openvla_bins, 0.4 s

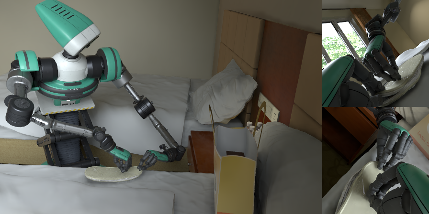R -178 293 1502, -4 94 35, 98 -3 17, 0, tips 17 46 120, 24 52 124, 6 47 121, -10 41 59, -21 40 54. L -97 286 1520, -70 66 -27, 42 68 60, 0, tips 15 -34 124, 24 -46 124, 6 -46 125, -10 -43 56, -22 -42 51. Camera 819, 5 -94 -34

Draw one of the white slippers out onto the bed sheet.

128 128 128 128 128 128 0 128 130 128 127 126 128 128 126 127 127 129 126 127 129 126 128 128 128 128 128 128 0 128 128 128 128 128 128 128 128 128 128 128 128 128 128 128
